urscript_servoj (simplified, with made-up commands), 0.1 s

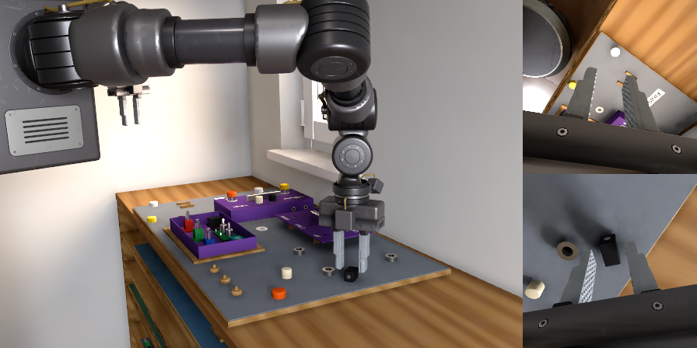R joints 94 51 -124 96 -60 0 -70, 492 -422 43, -1 0 -100, 40 -92 0, 34. L joints 130 51 -127 119 -75 19 70, 450 375 263, 0 0 -100, 99 14 0, 30. Torso joints 758. Base. Camera -222 -1069 420, 61 77 -21, 78 -62 -4
right: servoj([1.6475, 0.8934, -2.1556, 1.6745, -1.0488, 0.0024, -1.2132])
right: rq_move(177)
left: servoj([2.2628, 0.8883, -2.2160, 2.0692, -1.3038, 0.3285, 1.2281])
left: rq_move(186)
set_torso([0.758])
set_base([0.000, 0.000, 0.0000])

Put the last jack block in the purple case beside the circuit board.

right: servoj([1.5989, 0.8973, -2.1118, 1.6557, -1.0577, -0.0193, -1.2301])
left: servoj([2.2609, 0.8899, -2.2124, 2.0697, -1.3064, 0.3277, 1.2280])
set_base([0.000, 0.000, -0.0003])
